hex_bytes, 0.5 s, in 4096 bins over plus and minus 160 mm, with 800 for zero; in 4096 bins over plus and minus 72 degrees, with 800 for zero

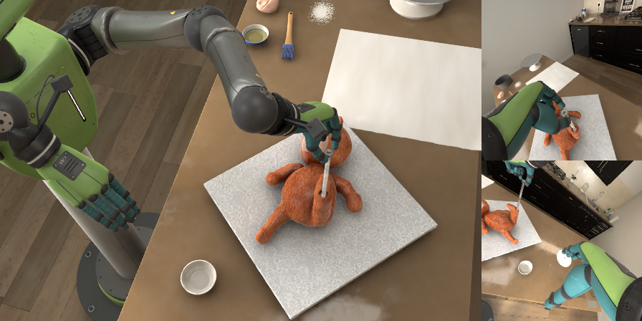R -294 762 414, 0 100 0, 88 0 -48, 96, tips 15 -12 123, 21 106 124, 4 106 125, -13 107 122, -28 104 102. L 103 813 527, 28 94 -21, -62 1 -78, 11, tips 15 -28 125, 16 -65 126, 6 -44 72, -10 -40 65, -22 -39 58. Camera 1183, -7 84 53, 100 8 0

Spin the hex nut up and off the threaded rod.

8008008008008008000008008008008008008008008008008008008008008008007F87FF8176187F4D1BE238008008007F47FD80180280780D8017FF80C7FF80280E
